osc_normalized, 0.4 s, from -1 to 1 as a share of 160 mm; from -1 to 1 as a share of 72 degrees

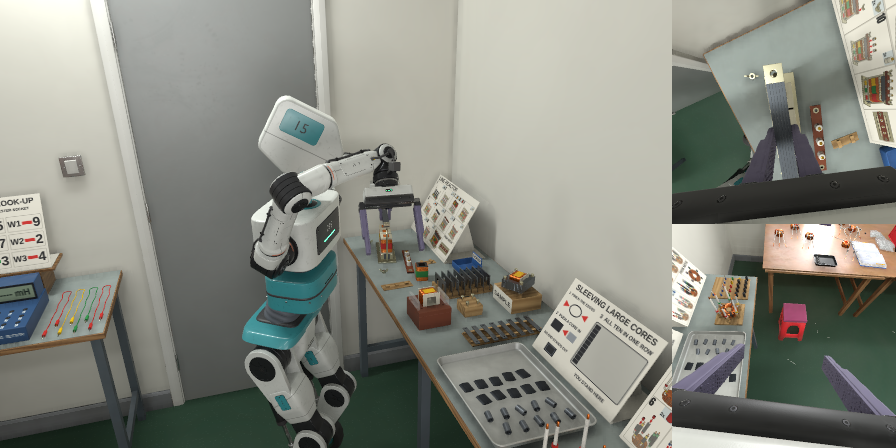R 429 -256 467, 27 -58 -77, -91 -42 0, 128. L 166 642 177, 0 0 -100, 95 32 0, 25. Base. Camera 728 -1478 1060, -33 86 -38, 94 33 -5

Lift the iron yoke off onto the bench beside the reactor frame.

[0.000, 0.000, 0.000, 0.000, 0.000, 0.000, -1.00, -0.131, -0.013, 0.180, -0.003, 0.002, 0.051, 1.00, 0.000, 0.000, 0.000]
